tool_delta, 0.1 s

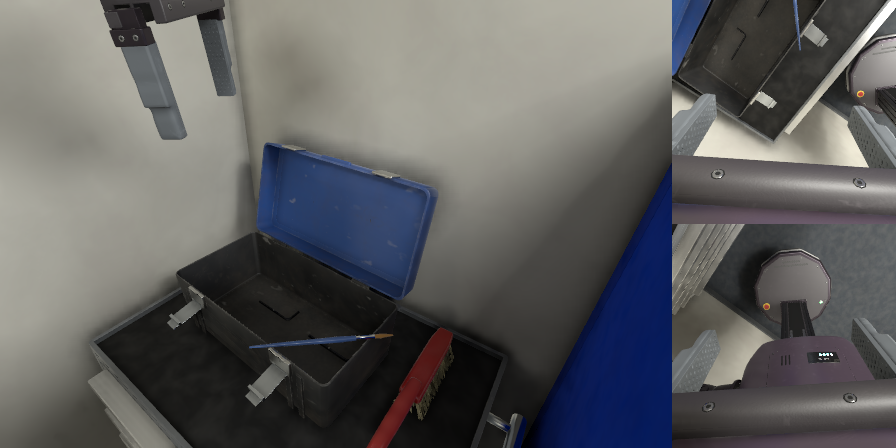R -138 102 -112, 0 100 0, 15 0 -99, 110. L -133 69 351, 6 99 11, -13 12 -98, 110. Camera 556, 0 51 86, 100 0 0

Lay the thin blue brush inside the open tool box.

R500500500500500500500 L478476524510482500500
